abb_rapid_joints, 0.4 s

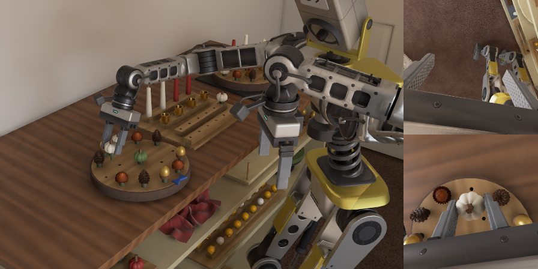R joints 70 34 -68 73 -105 70 -10, 602 -163 122, 30 30 -91, 70 -71 0, 41. L joints 7 115 19 119 125 -99 35, 296 341 356, 0 0 -100, 0 -100 0, 110. Torso joints 422. Base. Camera 608 1184 914, -17 -86 -49, -98 18 3
T_ROB_R: MoveAbsJ [69.6,34.1,-67.7,73.1,-104.7,70.0,-10.4], vmax, fine, tool0;
T_ROB_R: g_MoveTo 40.6;
T_ROB_L: MoveAbsJ [6.6,115.2,19.4,119.0,125.0,-98.6,34.7], vmax, fine, tool0;
T_ROB_L: g_MoveTo 110.0;
Set_torso [422.2];
Set_base [0.0,0.0,0.0];

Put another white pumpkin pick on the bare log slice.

T_ROB_R: MoveAbsJ [68.0,27.3,-69.2,63.3,-106.4,65.6,-13.6], vmax, fine, tool0;
T_ROB_R: g_MoveTo 1.3;
T_ROB_L: MoveAbsJ [6.6,115.3,19.4,119.1,125.1,-98.6,34.7], vmax, fine, tool0;
